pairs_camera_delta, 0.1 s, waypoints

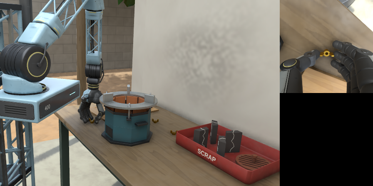R -266 145 1546, -8 96 27, -90 -18 39, 34, tips 0 -28 175, 30 24 177, 0 29 178, -30 24 177. Base. Camera 576, 5 -96 -26

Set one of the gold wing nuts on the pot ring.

position x=+0 y=-2 z=+0 rotation rx=+0.1 ry=-0.5 rz=-0.3 grip=-15 thumb thumb_x=+0 thumb_y=+9 thumb_z=-2 index index_x=+0 index_y=-4 index_z=-1 middle middle_x=+0 middle_y=-9 middle_z=-2 ring ring_x=+0 ring_y=-4 ring_z=+0 | base forward=+0 left=+0 turn_left=+0.0
